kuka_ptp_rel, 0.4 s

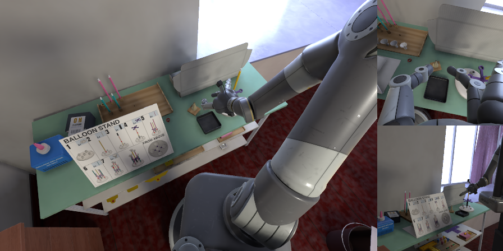R joints 28 35 28 140 -30 -40 89, 562 130 227, 60 50 -63, 67 -74 4, 33, tips 0 -29 176, 30 125 157, 0 27 178, -30 124 157. Torso joints 866. Camera 5 165 938, 48 6 -87, 12 -99 0

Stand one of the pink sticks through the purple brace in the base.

PTP_REL {A1 -13.25, A2 -0.61, A3 1.91, A4 -3.86, A5 16.23, A6 2.69, A7 -5.44}
